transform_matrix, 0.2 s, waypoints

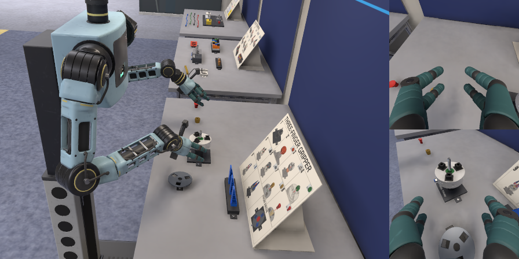R 346 38 111, 35 68 -64, 89 -45 0, 110, tips 19 -63 131, 19 63 131, -19 63 131, -19 -63 131. L 400 392 166, 73 13 -67, 19 -98 1, 37, tips 19 27 131, 19 -27 131, -19 -27 131, -19 27 131. Base. Camera 341 -1059 837, 2 87 -50, 100 1 6
right matrix: 0.286 0.892 0.350 0.346 0.571 -0.452 0.685 0.038 0.769 0.004 -0.639 0.111; gripper: 0.110; thumb: 0.019 -0.063 0.131; index: 0.019 0.063 0.131; middle: -0.019 0.063 0.131; ring: -0.019 -0.063 0.131
left matrix: 0.653 0.189 0.733 0.400 0.133 -0.982 0.135 0.392 0.745 0.009 -0.666 0.166; gripper: 0.037; thumb: 0.019 0.027 0.131; index: 0.019 -0.027 0.131; middle: -0.019 -0.027 0.131; ring: -0.019 0.027 0.131
base: 0.000 0.000 0.000

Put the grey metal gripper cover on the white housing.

right matrix: 0.272 0.903 0.332 0.329 0.579 -0.429 0.694 -0.009 0.769 0.003 -0.639 0.101
left matrix: 0.653 0.189 0.733 0.400 0.132 -0.982 0.136 0.392 0.745 0.008 -0.667 0.166; middle: -0.019 -0.027 0.132
